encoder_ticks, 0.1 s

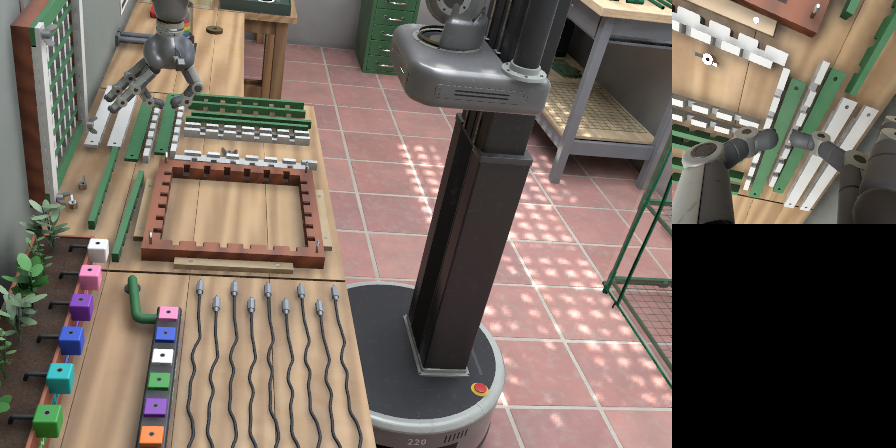R joints 22 53 15 91 -30 43 -26, 651 -112 874, 2 1 -100, 96 29 2, 13, tips 0 -19 158, 30 125 157, 0 17 160, -30 125 157. Torso joints 849. Base. Camera 512 1468 1600, -16 -83 -54, -99 10 13
2299,2653,2221,3086,1705,2538,1757,13,0,-19,158,30,125,157,0,17,160,-30,125,157,849,0,0,2048

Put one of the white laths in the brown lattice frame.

2291,2717,2184,2989,1736,2556,1834,13,0,-19,158,30,124,157,0,16,160,-30,124,158,849,0,0,2048
